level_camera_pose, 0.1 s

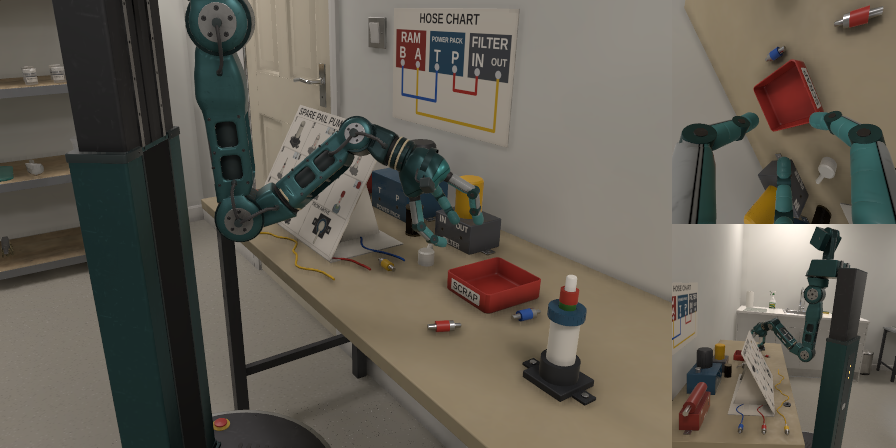R 213 392 1010, 55 83 -5, -70 50 51, 69, tips 0 -42 153, 37 21 153, -37 21 153. Base. Camera 527, -1 36 93, 100 2 0
R553598503555583495430550551069t500500500i500500500m500500500 B500500500

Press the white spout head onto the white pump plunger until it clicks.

R550604513551586500421547540069m499500500
